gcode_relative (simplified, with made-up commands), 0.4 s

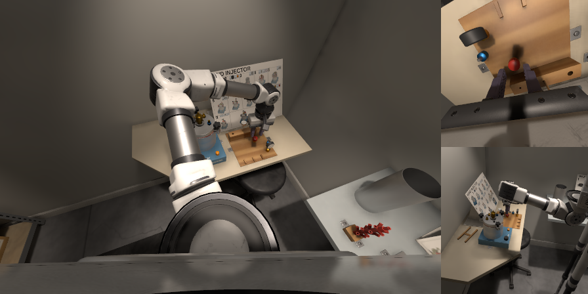R 715 -189 61, -1 0 -100, -17 99 0, 34. Base. Head -1 55. Camera 242 -1 623, 57 -1 -82, -2 -100 0

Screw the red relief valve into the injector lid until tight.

G91 G1 X1.4 Y0.0 Z-27.2
